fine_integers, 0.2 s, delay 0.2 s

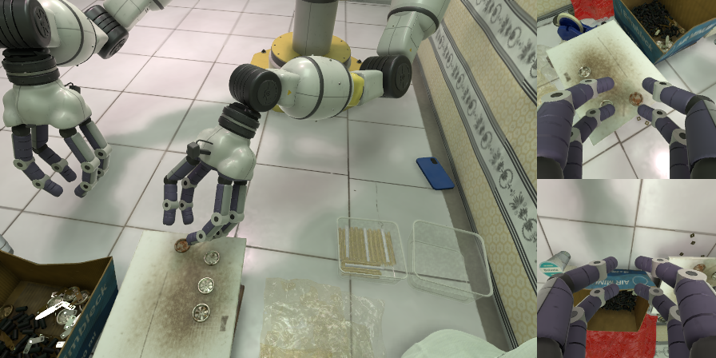R 921 -571 239, 25 1 -97, -5 100 0, 31, tips 29 -28 235, 29 28 235, -29 28 235, -29 -28 235. L 988 -281 194, 56 -38 -74, -56 -83 0, 51, tips 29 41 235, 29 -36 235, -29 -36 235, -29 36 235. Camera 1376 -85 806, -67 -4 -74, -9 100 2
92141,-57148,23925,-666,28907,101,3069,2920,-2809,23459,2948,2819,23458,-2948,2781,23454,-2948,-2784,23457,98791,-28105,19442,26271,-8076,10209,5105,2948,4103,23503,2948,-3563,23479,-2948,-3562,23479,-2948,3558,23487

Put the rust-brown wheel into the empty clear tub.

91448,-59286,23924,-643,28938,59,3115,2925,-2800,23456,2948,2869,23509,-2948,2825,23503,-2948,-2750,23506,99405,-31939,16238,25292,-8992,10456,2963,2948,2927,23229,2948,-2067,23093,-2948,-2067,23093,-2948,2079,23103
